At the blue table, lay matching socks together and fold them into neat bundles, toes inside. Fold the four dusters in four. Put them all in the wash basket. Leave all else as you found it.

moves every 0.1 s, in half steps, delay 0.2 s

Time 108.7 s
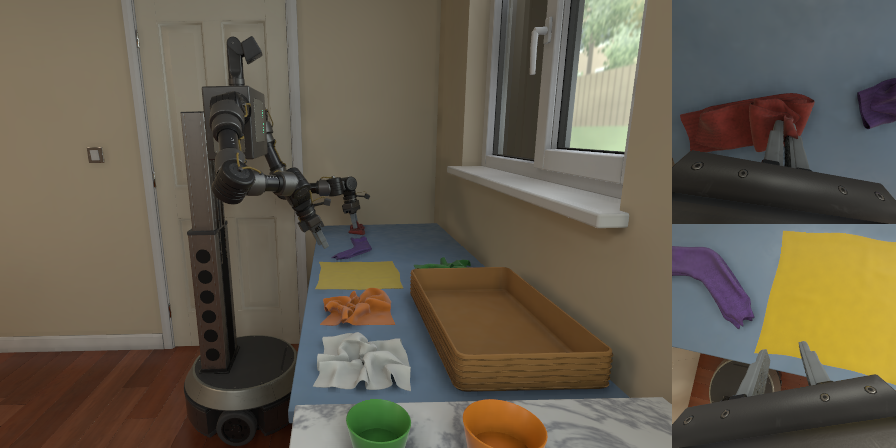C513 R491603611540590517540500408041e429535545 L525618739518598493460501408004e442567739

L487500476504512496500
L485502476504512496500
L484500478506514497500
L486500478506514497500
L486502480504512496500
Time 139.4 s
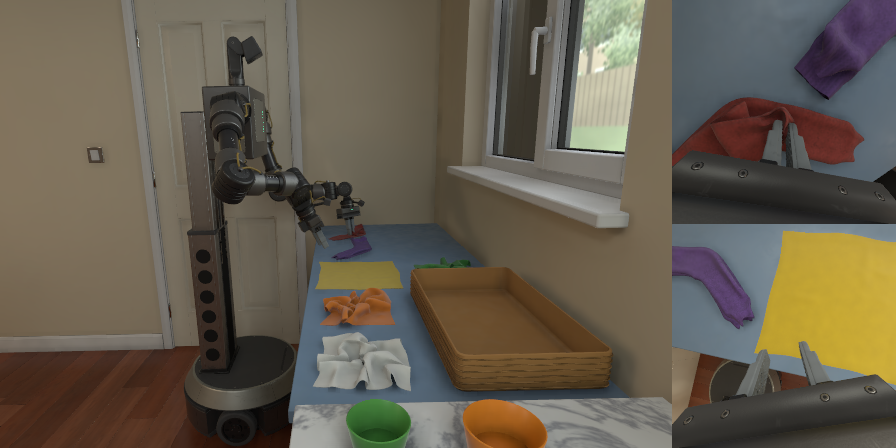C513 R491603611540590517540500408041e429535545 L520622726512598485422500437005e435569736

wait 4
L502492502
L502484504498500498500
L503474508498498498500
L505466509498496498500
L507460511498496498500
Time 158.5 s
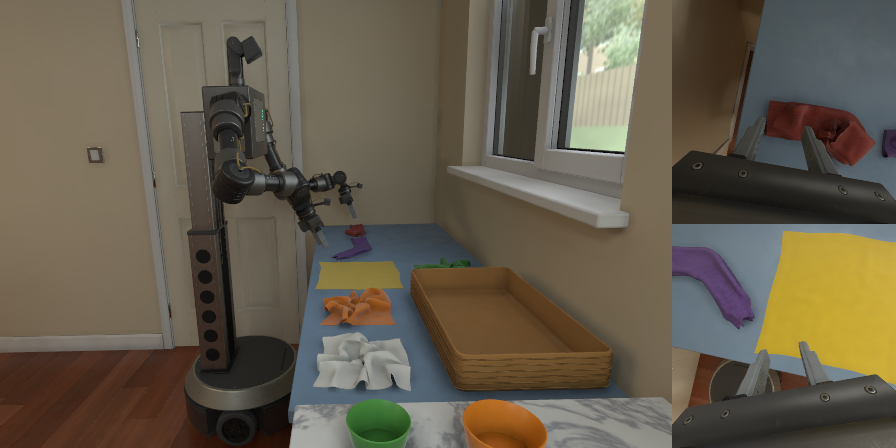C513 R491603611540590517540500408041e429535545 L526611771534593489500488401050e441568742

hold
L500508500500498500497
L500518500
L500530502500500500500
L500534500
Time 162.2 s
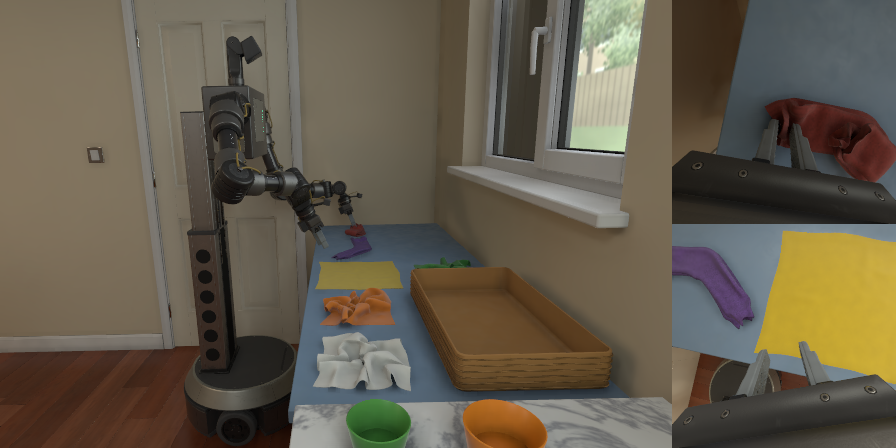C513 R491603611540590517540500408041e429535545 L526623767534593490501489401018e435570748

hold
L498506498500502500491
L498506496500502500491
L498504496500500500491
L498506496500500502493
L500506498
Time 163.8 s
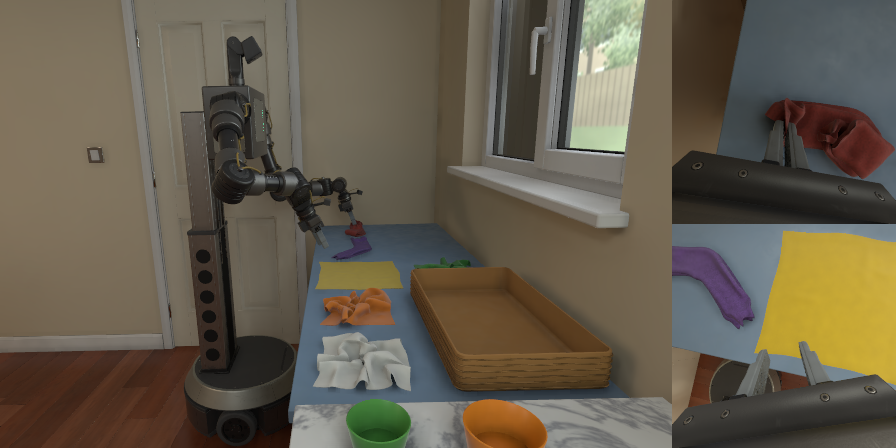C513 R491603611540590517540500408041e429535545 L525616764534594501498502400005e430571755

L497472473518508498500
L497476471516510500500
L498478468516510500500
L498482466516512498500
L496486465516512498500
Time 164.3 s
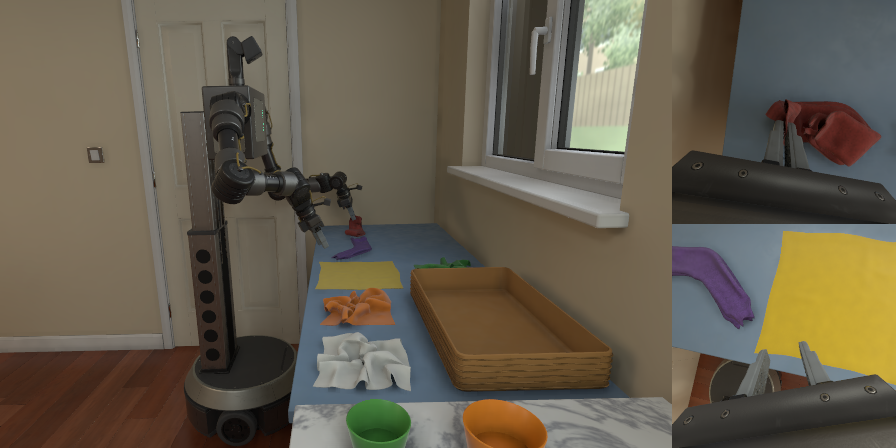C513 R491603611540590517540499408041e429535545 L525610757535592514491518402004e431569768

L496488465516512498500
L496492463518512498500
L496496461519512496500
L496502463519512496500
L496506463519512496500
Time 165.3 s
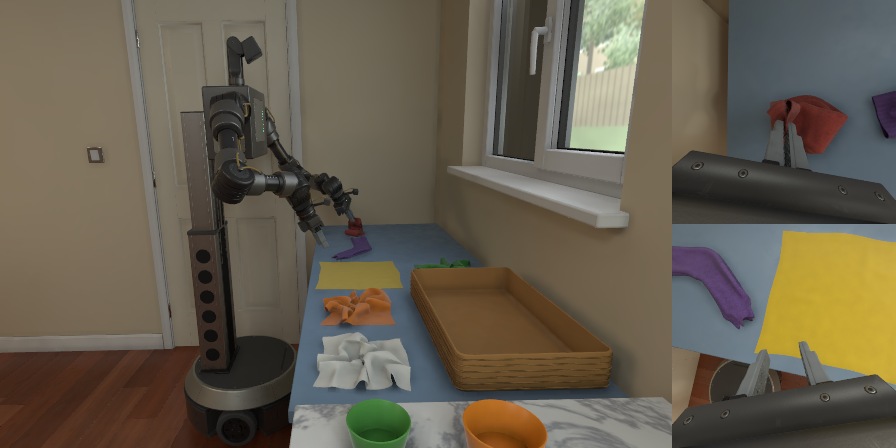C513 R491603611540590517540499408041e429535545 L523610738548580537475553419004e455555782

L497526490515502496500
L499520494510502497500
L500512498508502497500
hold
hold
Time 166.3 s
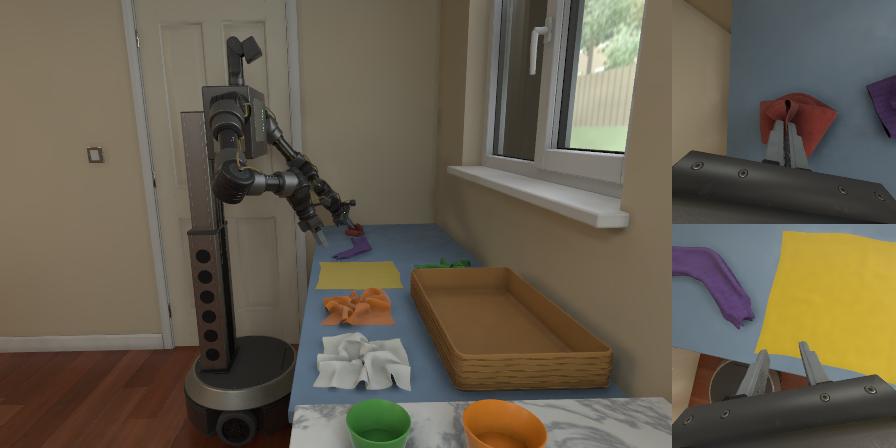C513 R491603611540590517540499408041e429535545 L522616734552572546476564427004e463552776

hold
hold
hold
L503490510500500500534
L506482519
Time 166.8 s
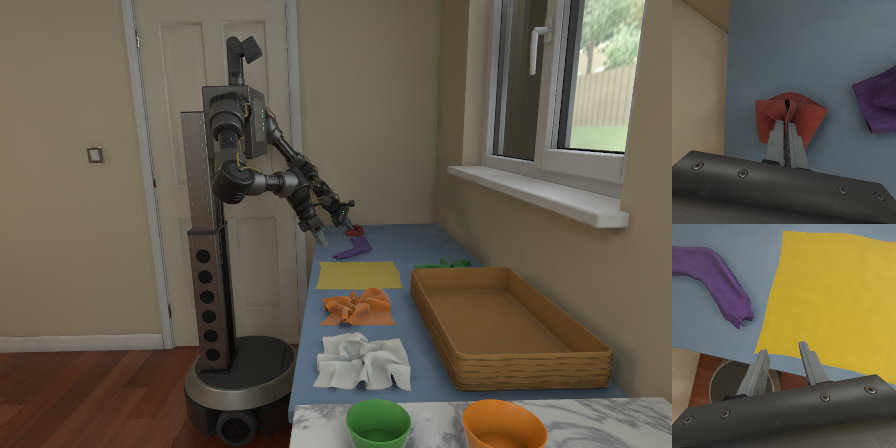C513 R491603611540590517540499408041e429535545 L521616732552572546476564427004e463552775

L506486517
hold
hold
hold
hold
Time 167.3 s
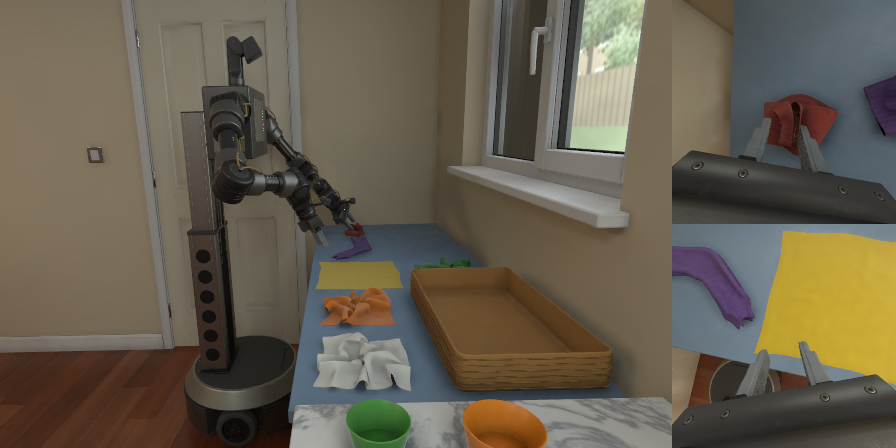C513 R491603611540590517540499408041e429535545 L522613735552572546476564427038e463552778

hold
hold
hold
L497498492
L494496483
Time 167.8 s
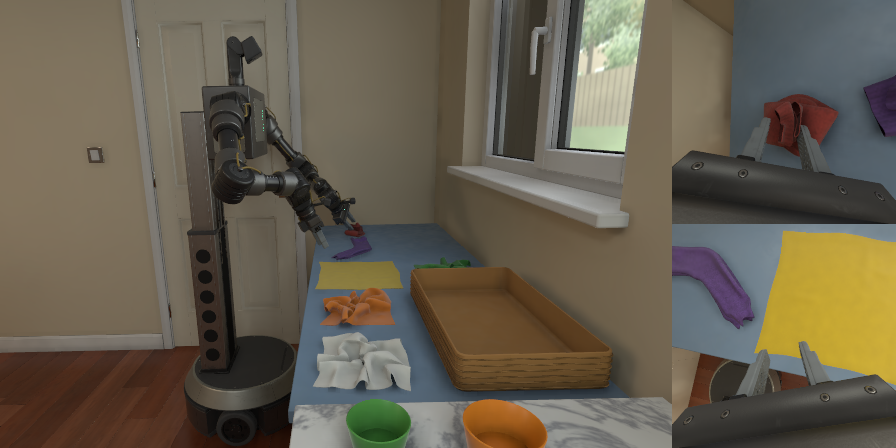C513 R491603611540590517540500408041e429535545 L522613735552572546476564427038e463551778

L491494473
L488494466
L486490460
L486486460498500502500
L488480462489504505500
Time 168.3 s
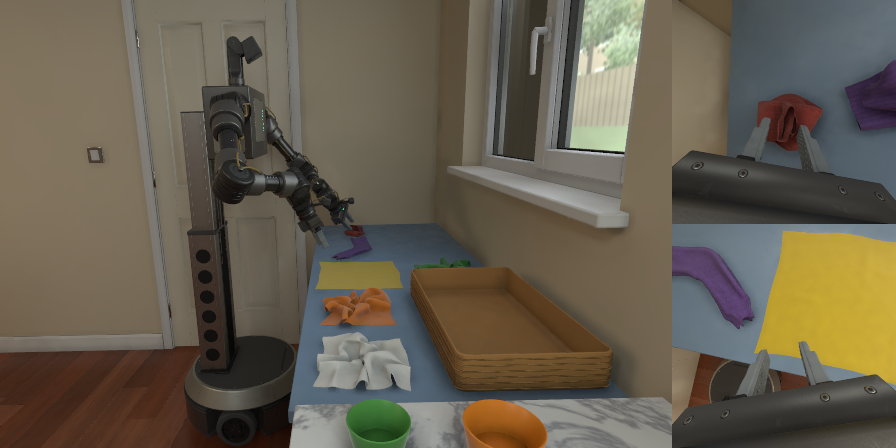C513 R491603611540590517540500408041e429535545 L519611727552572546476564427038e464553773

L488474464483506508500
L490468469481506508500
L490468469481506508500
L491472473481506506500
L493476477485504504500
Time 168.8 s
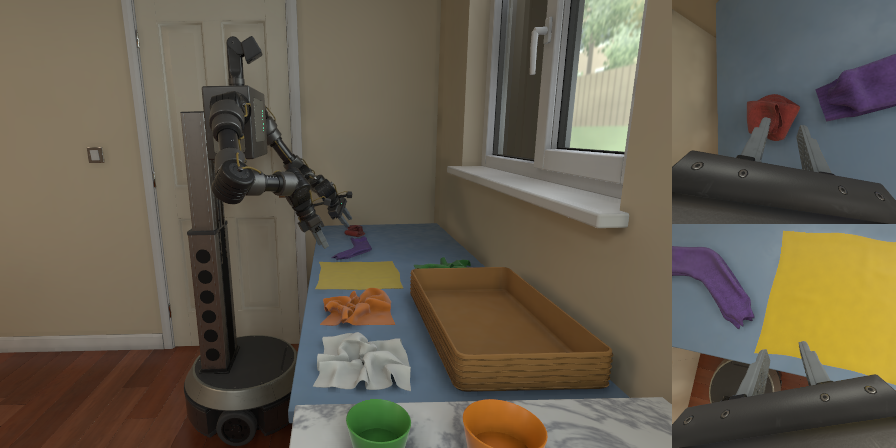C513 R491603611540590517540500408041e429535545 L516604718548582532468550420038e458557771

L494482481490502503500
L495488487494502503500
L498494496496502502500
hold
hold
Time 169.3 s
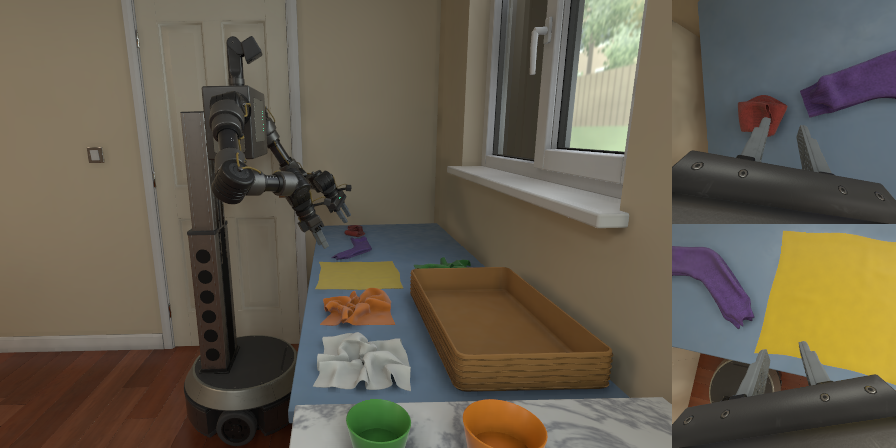C513 R491603611540590517540500408041e429535545 L515600714547585524465543417038e453561769

hold
R504500482
R508500463
R513500443
R514500431
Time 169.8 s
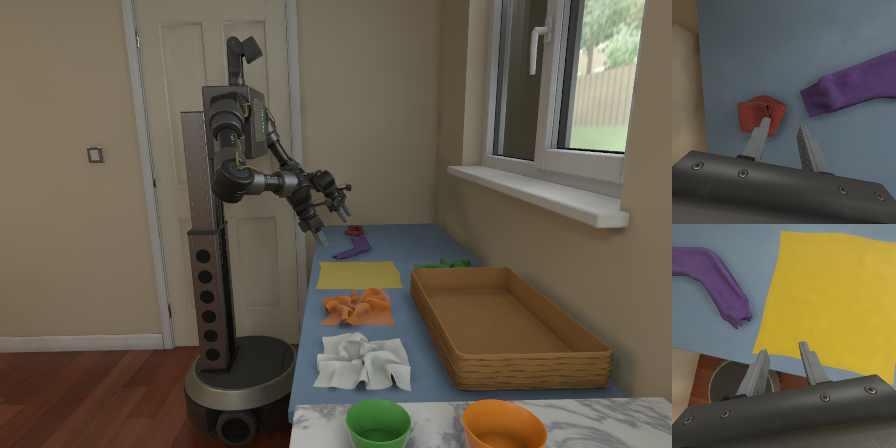C513 R492603606540590517540500408041e428533543 L515600715547585524465543417038e453560769

R515498425
R514500427
R513500441 L500500500
R511498459
R504498480
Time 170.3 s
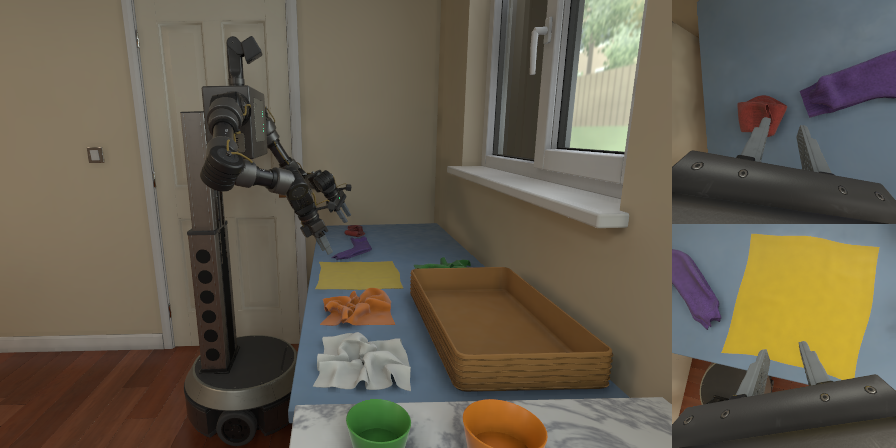C513 R496603589540590517540500408041e424523536 L515600714547585524465543417038e453560769

hold
hold
hold
B500500496
B500500484
B500500466
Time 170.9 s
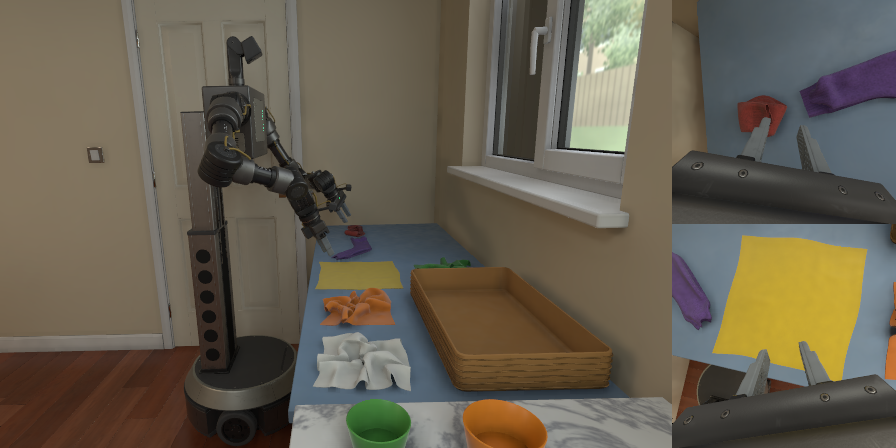C513 R495603587540590517539500408041e423521535 L516600714547585524464543417038e453560769

R498500498 L498500496 B500500450
R496500496 B500500440
B500500435
L500498500 B500500434
B500500440
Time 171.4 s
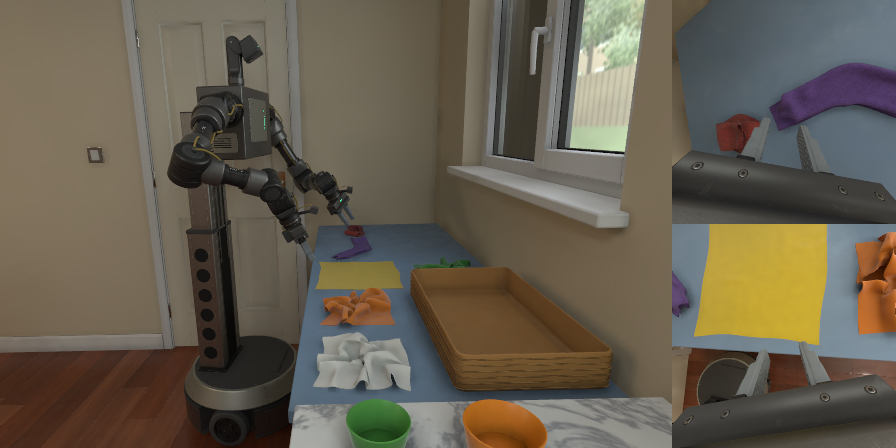C513 R473603567542590508520500402041e395521532 L519601687551585514448543426038e468560756

B500500450
B500500464
B500500483
R502500502 L501502504
R505500503 L503502505
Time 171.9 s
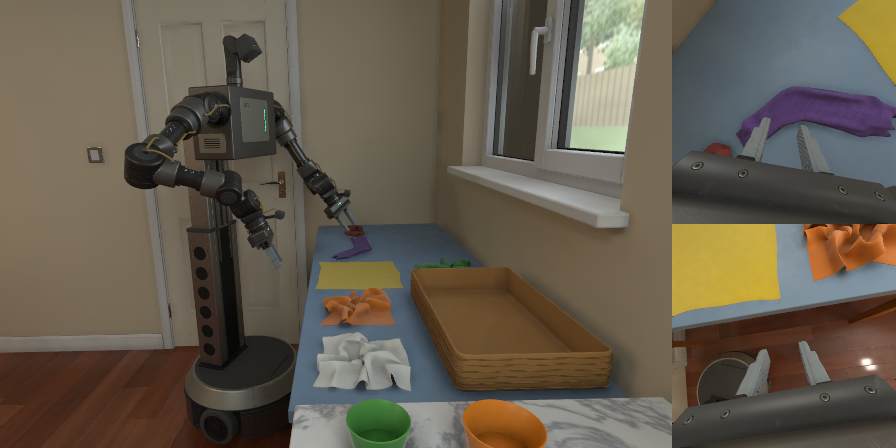C513 R456603557543590502506500400041e370521533 L518600670553585507439543434038e478560743

hold
hold
hold
L493502487499500502514
L488506476495500505500
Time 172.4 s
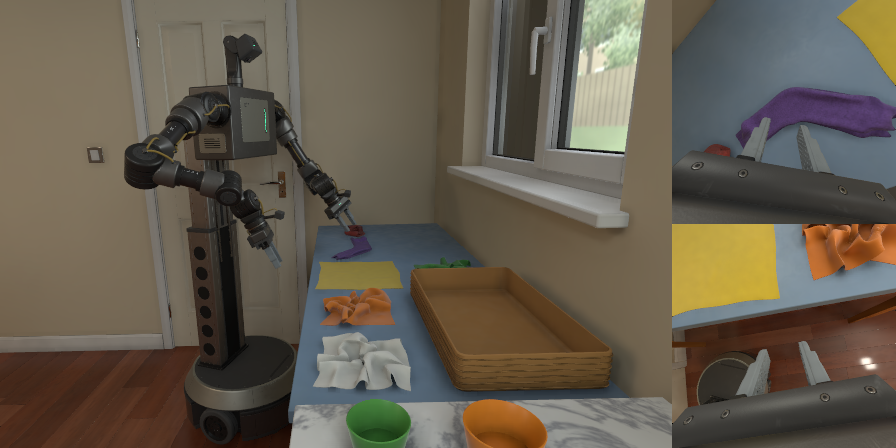C513 R457603558543590502507500400041e371521534 L518601671552585507439543434038e478560744

L481512461492502508500
L476514452490502509500
L473516445488502511500
L469516439486502511500
L469516437486502511500
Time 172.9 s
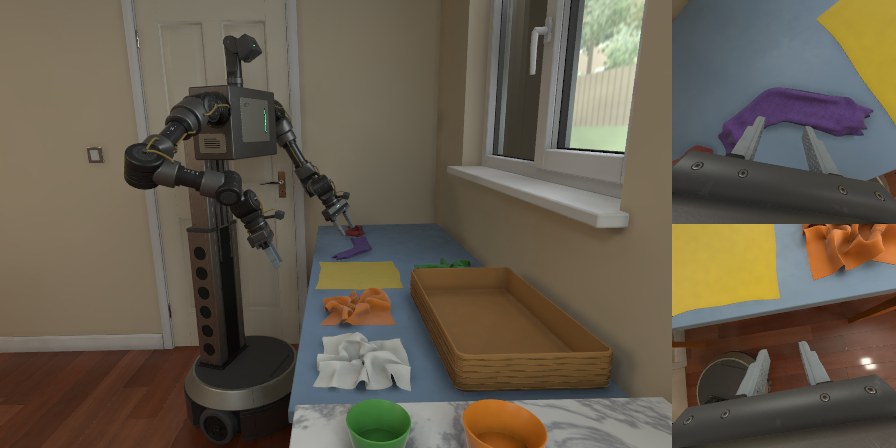C513 R457603558543590502507500400041e371521534 L513604659545589499435532431052e473563736

L469518437486502511500
L469520439485500514500
L472522443485500514500
L478530460490502509500
L488534476
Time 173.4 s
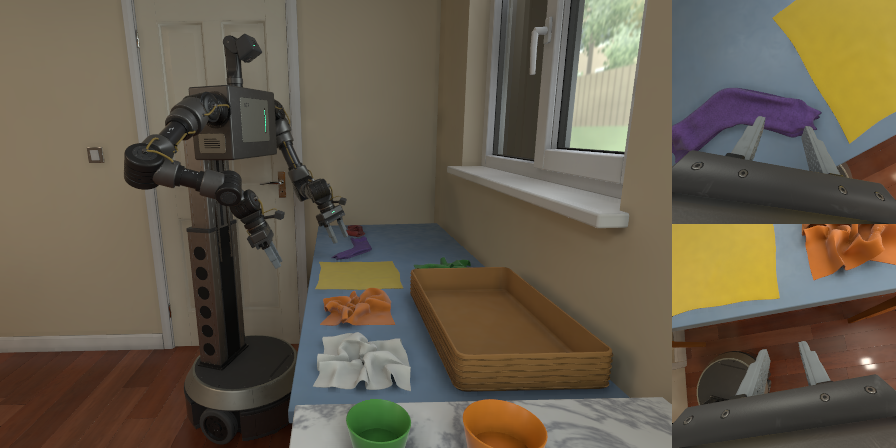C513 R457603558543590502507500400041e371521534 L506609645535593489432517429052e464566725

L496532493
L500522498
L500512502
hold
hold
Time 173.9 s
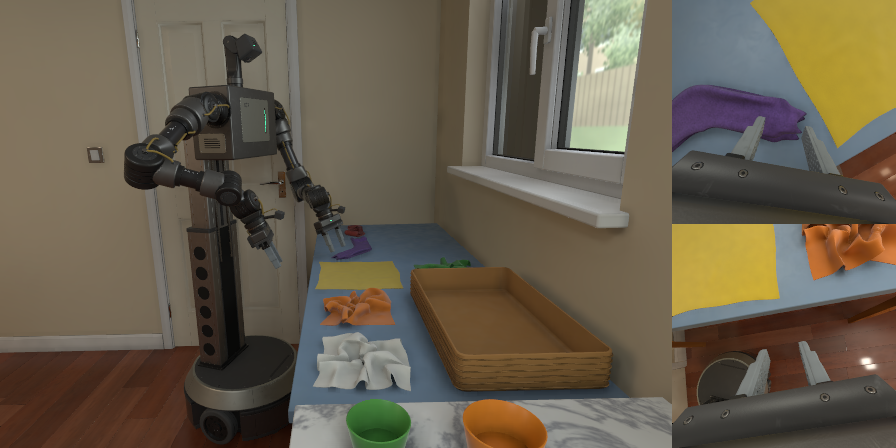C513 R457603558543590502507500400041e371521534 L504616641534593486431515429052e464566724

hold
L500508500
L498516500
L498524500
L498526500
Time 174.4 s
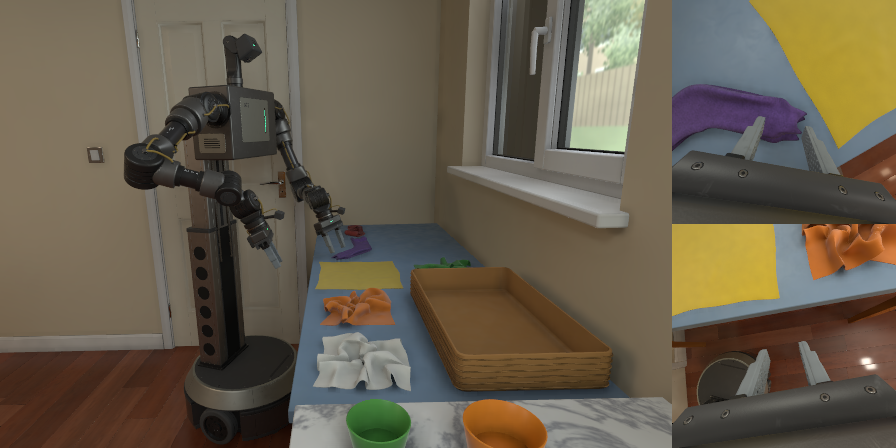C513 R457603558543590502507500400041e371521534 L504618641534593486431515429052e464566724

L498524500
L500516500
L500508500
hold
hold
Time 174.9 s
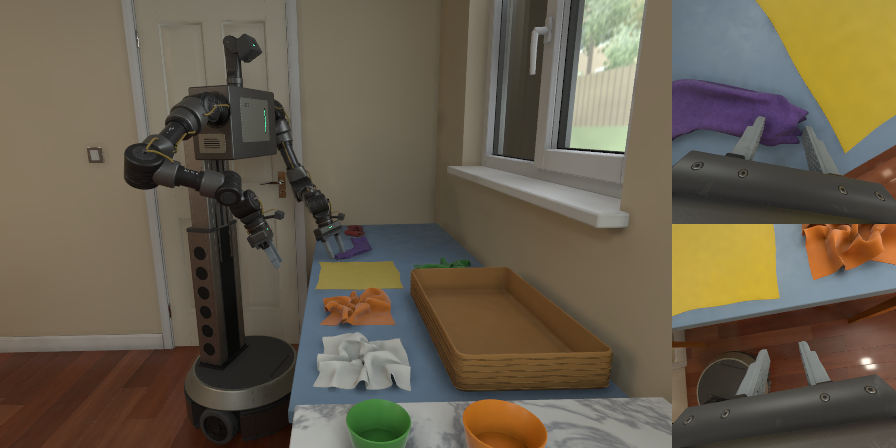C513 R457603558543590502507500400041e371521534 L504622641534593486431515429052e464566724

hold
L500502500
L500504500
hold
L500506502
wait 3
L501506504502500500490
L503506505502500500490
L506506509502500500490
L511506512502500500490
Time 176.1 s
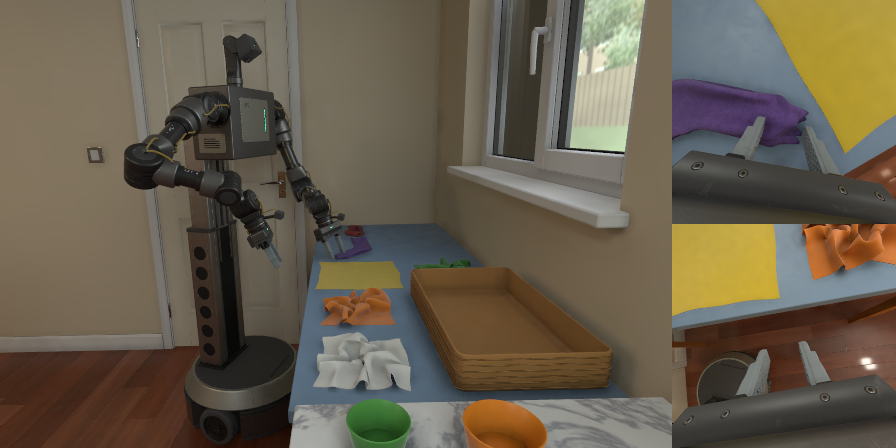C513 R457603558543590502507500400041e371521534 L504622641534593486431515429051e463566724

hold
hold
L505504505
hold
hold
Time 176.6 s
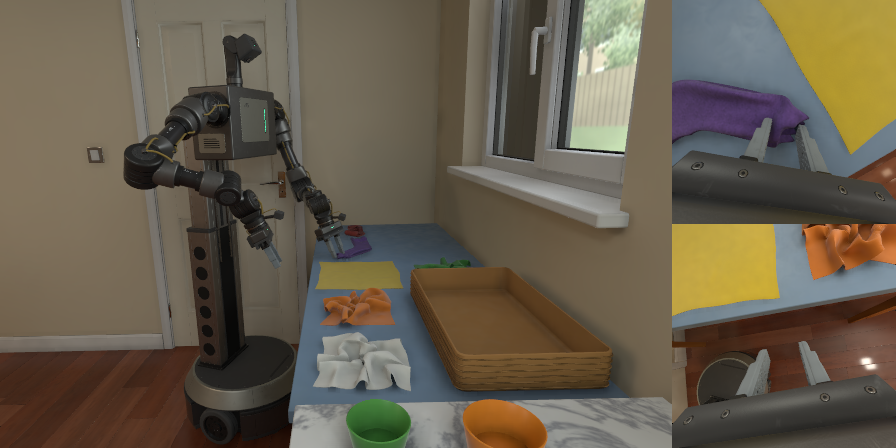C513 R457603558543590502507500400041e371521534 L505623643534593486431515429034e463566725

L500504502
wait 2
L503504503500498500490
L506506507500498500490
L506506509500500500490
L508506508502500500491
L506506507
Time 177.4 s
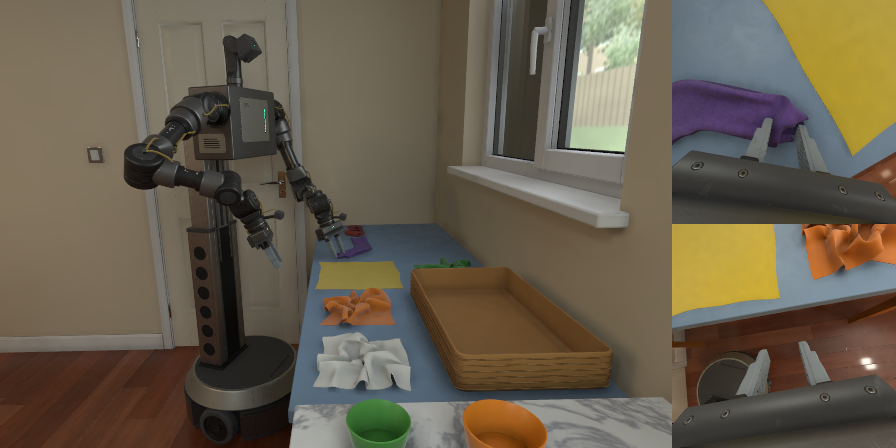C513 R457603558543590502507500400041e371521534 L506623643534593486431514429025e463567725

L506506507
hold
hold
hold
hold
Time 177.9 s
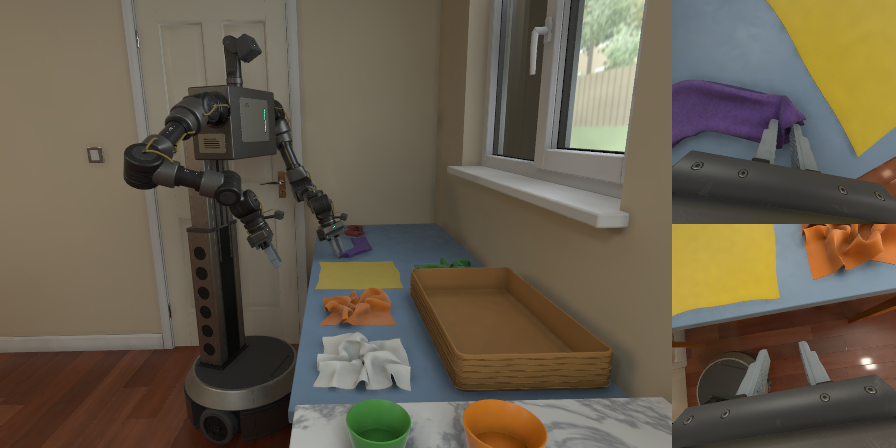C513 R457603558543590502507500400041e371521534 L506623644534593486431515429018e464566726

hold
L503504503500500500491
L503506503500500500491
L505506505502500500491
L503506503502500500495
L503506503
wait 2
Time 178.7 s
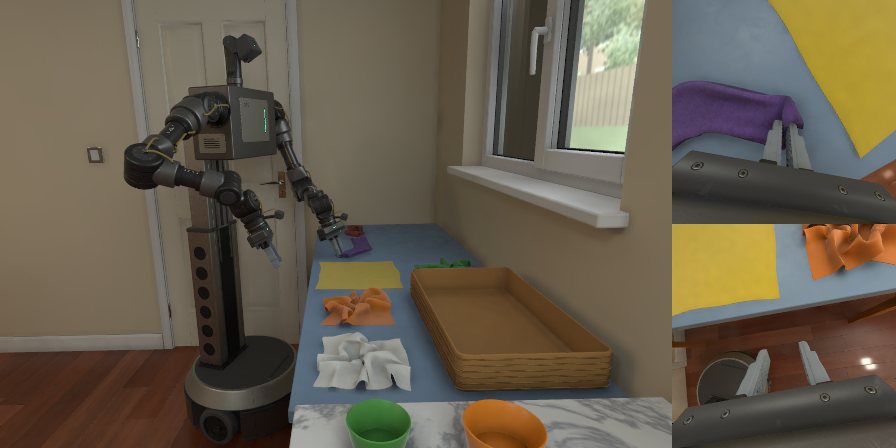C513 R457603558543590502507500400041e371521534 L507623645535593487432515429005e464566726

L500506502
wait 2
L501496504497500503500
L503488505493498506500
L507476511489496507500
L510466514487496507500
L511466520486494510500
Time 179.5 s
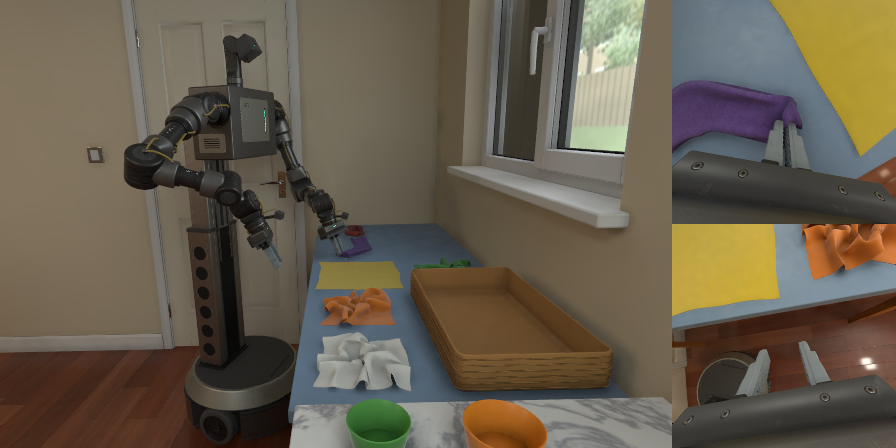C513 R457603558543590502507500400041e371521534 L508620646532593483432510427005e461568727

L513470522488490509500
L519474526489488507500
L519478528489488505500
L516484523491490504500
L510490516495492503500
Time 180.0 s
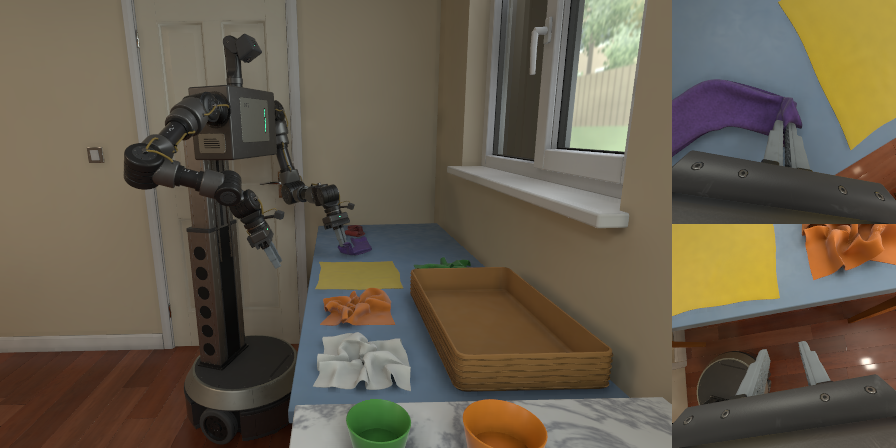C513 R457603558543590502507500400041e371521534 L511613651527593476437498422005e450571728

L506494509
hold
hold
hold
hold
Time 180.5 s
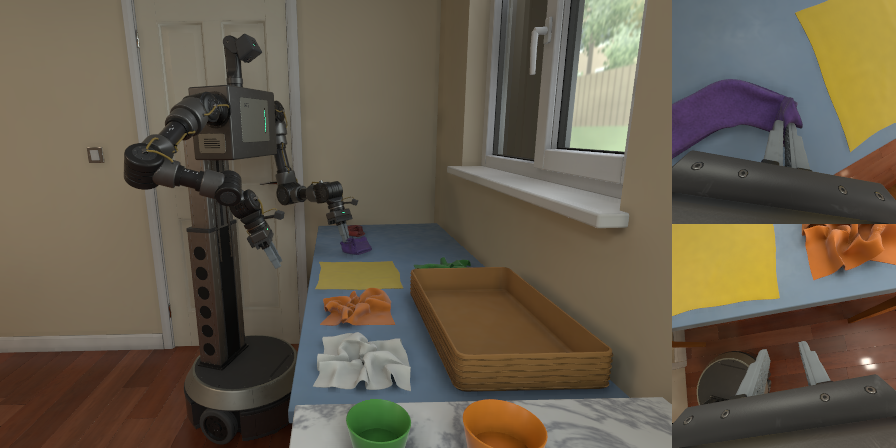C513 R457603558543590502507500400041e371521534 L513611654527593473440494420005e448571727

hold
Le512498507
Le521496510
Le525496509
Le524496505
L502498501498500500500
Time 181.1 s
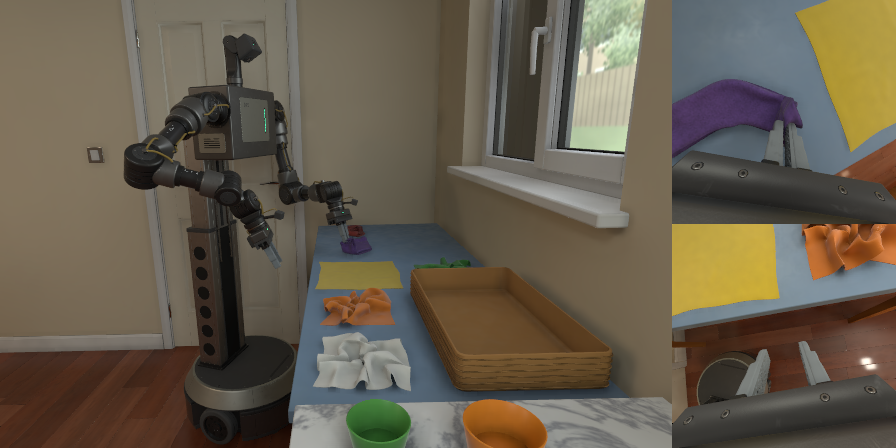C513 R457603558543590502507500400041e371521534 L513611654527593474441495420005e452571729

L504496507496498501500e502500501
L508494515495494503500
L513492522493490504500
L516490525493488504500
L519492528490486502500
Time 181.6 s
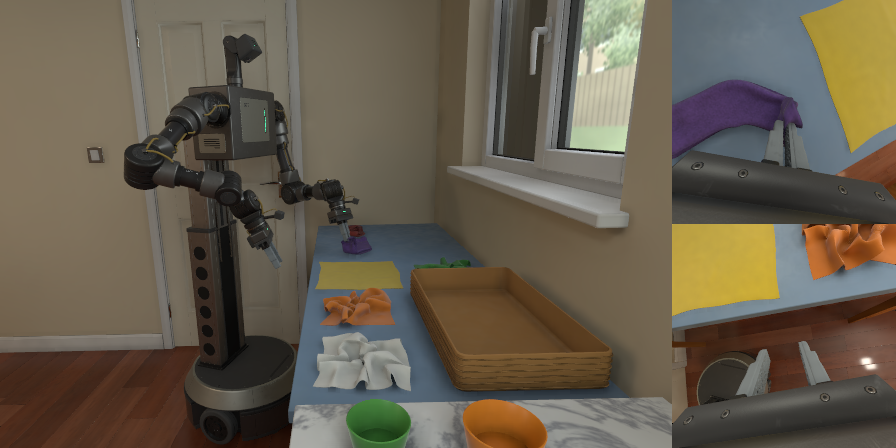C513 R457603558543590502507500400041e371521533 L515610657527592471444490418005e452571728

L521494530490486502500
L520500532489486505500
L520502534489486505500
L520506532488486503500
L520510532488486503500
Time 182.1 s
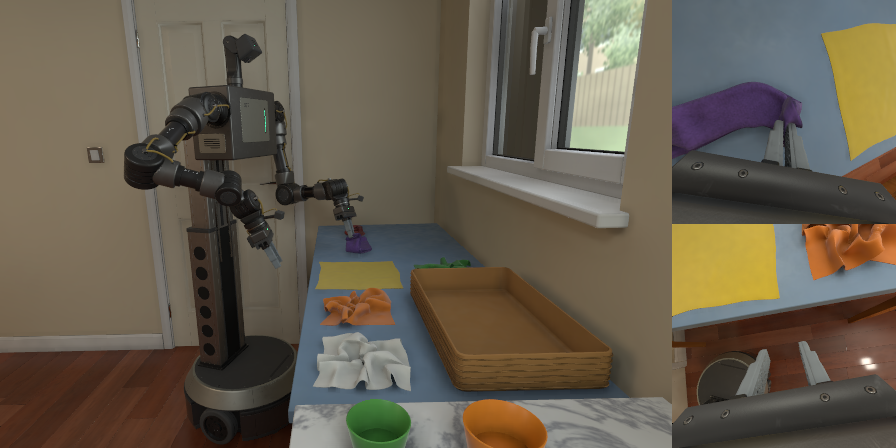C513 R457603558543590502507500400041e371521533 L520609666527590465456479413005e446572726

L519514530488488503500
L519518526486488503500
L516524523486488503500
L511526520486490503500
L508526517488494501500
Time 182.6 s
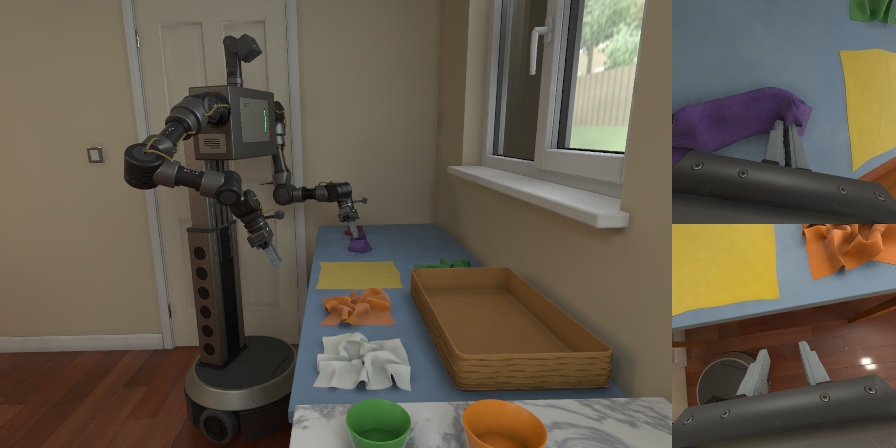C513 R457603558543590502507500400041e371521533 L525614673529586458466468412005e443572727

L504522509488496501500
L503516505
L502510501494498501500
L502506501
hold
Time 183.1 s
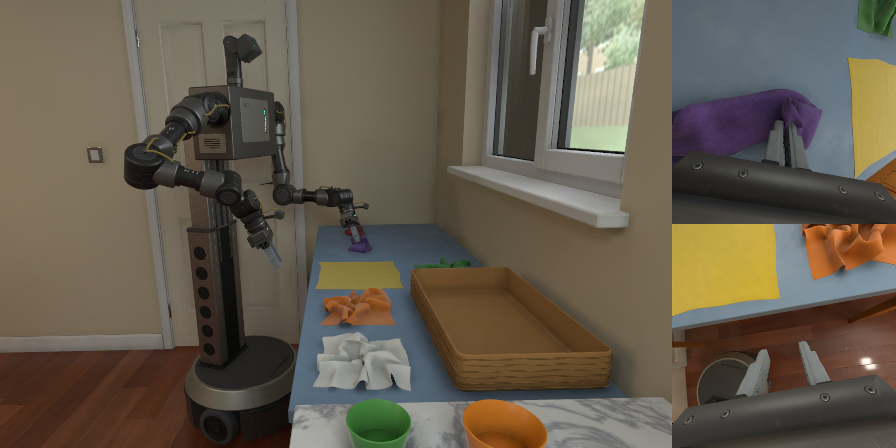C513 R457603558543590502507500400041e371521533 L526619675529583452469461413005e442573728

hold
L500492502500500500540
L501484504500500500540
L500486502500500500540
L500496500500500500540
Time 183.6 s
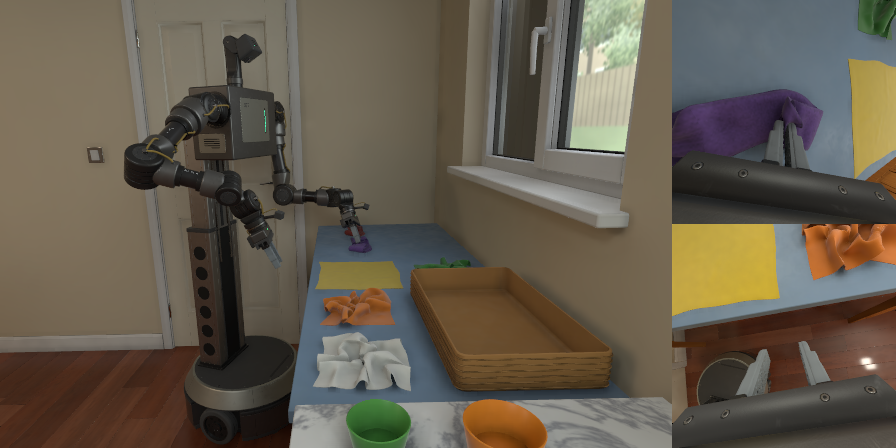C513 R457603558543590502507500400041e371521533 L526617675530583452469461414008e443572728

L500500500500500500528
hold
hold
hold
hold
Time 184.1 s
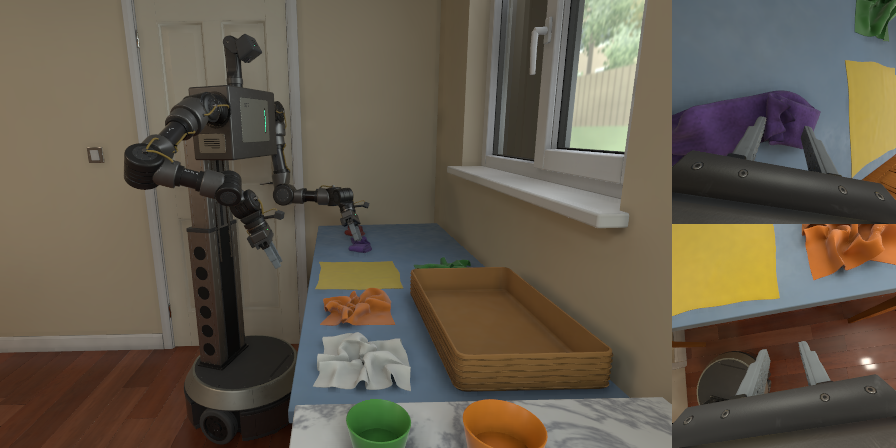C513 R457603558543590502507500400041e371521533 L526617675530583452469461413050e443572727

L499492504502498500500
L500482510504496499500
L501470514506492499500
L502464516508492498500
L502462518510492498500
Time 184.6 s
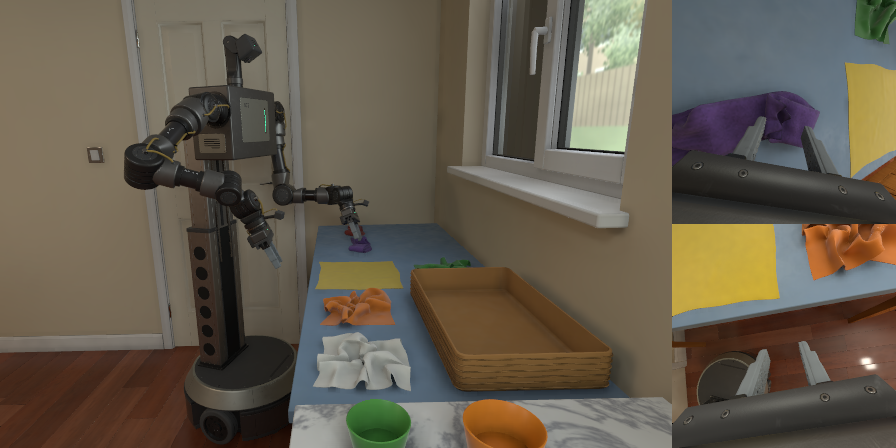C513 R457603558543590502507500400041e371521533 L527613677531584455471463412050e442572727

L504464518510492498500
L503470514508492498500
L502478510
L499490506502498500500
L500496502
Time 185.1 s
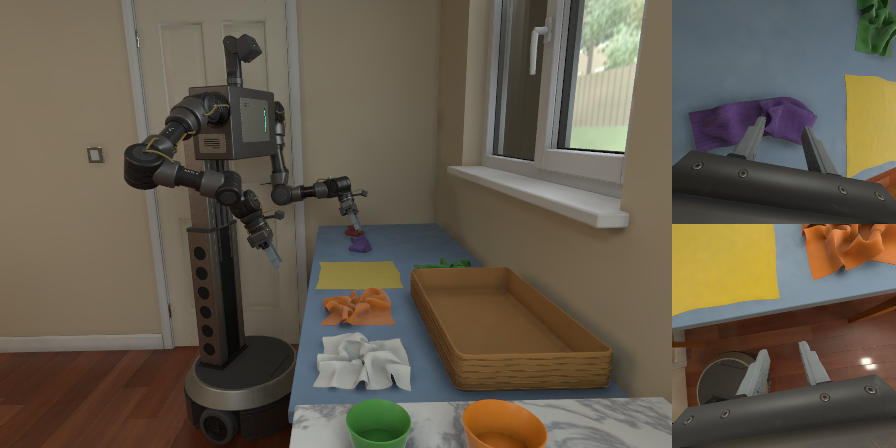C513 R457603558543590502507500400041e371521533 L527605681536586463476470408050e441572723

hold
hold
hold
L498502511502494501500
L497502523505490503500
L499504537509484504500
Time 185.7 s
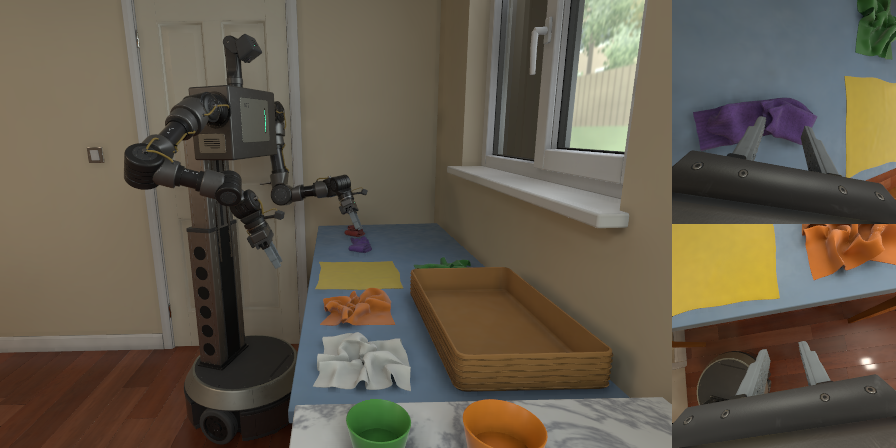C513 R457603558543590502507500400041e371521533 L527605681536586464478471407050e440572724

L499504548512480505500
L497504556514476505500
L495506559514474505500
L496508561514474507500
L497512556514474507500
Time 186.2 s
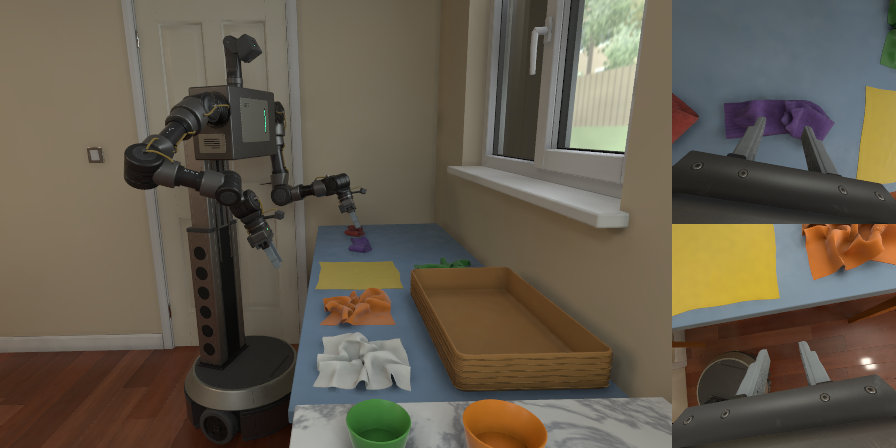C513 R457603558543590502507500400041e371521533 L526606692537590478494479402050e440573735

L497524542510480506500
L497538531507488503500
L497548515502496501500
L499552506
L500548500
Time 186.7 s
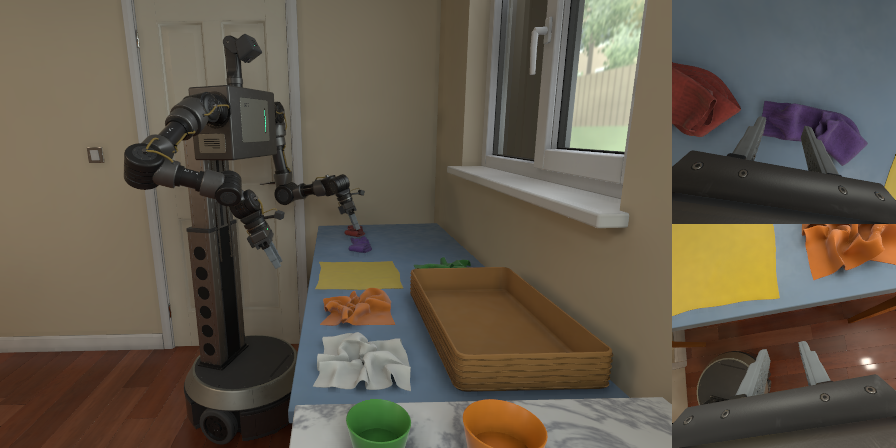C513 R457603558543590502507500400041e371521533 L526613704536593493512488402050e444573749

L500540500e521488538
L500528500e517490527
L500518502
hold
L500504500
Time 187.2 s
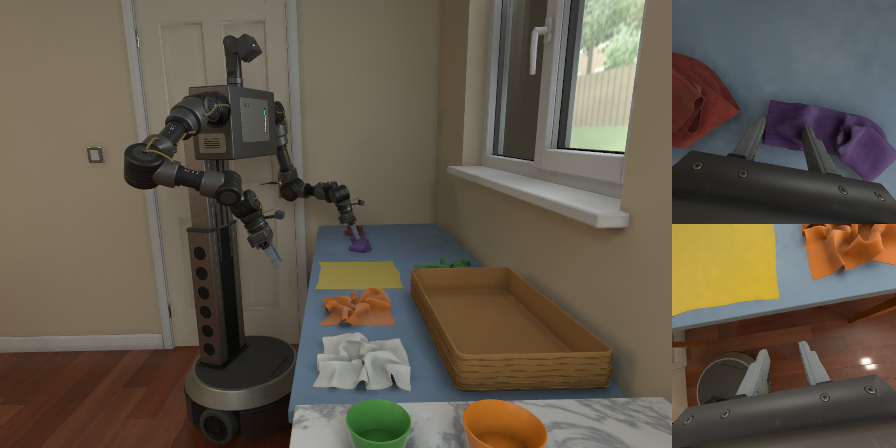C513 R457603558543590502507500400041e371521534 L526622704536593493512488401050e449570758

hold
hold
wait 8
L500504498500500500483
L501504494
L500504490
